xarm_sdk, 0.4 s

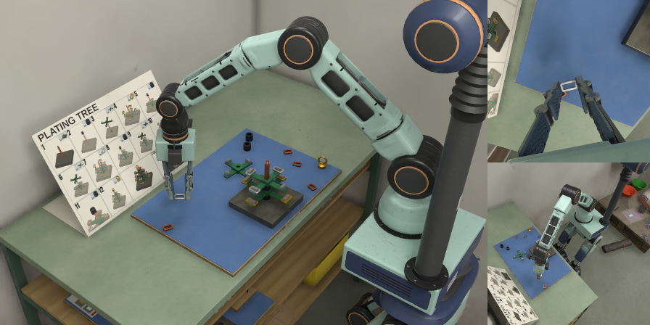R 575 181 102, 2 0 -100, -79 -62 -1, 29. Base. Camera -316 1052 1156, 48 -62 -61, -79 -61 0
arm.set_servo_cartesian([574.9, 181.3, 101.6, -179.3, -0.5, -51.8])
arm.set_gripper_position(178)
base.move(0.0, 0.0, 0.0)

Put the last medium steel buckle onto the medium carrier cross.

arm.set_servo_cartesian([489.8, 126.4, 131.1, -180.0, -0.2, -32.4])
arm.set_gripper_position(142)
base.move(0.0, -0.1, 0.0)
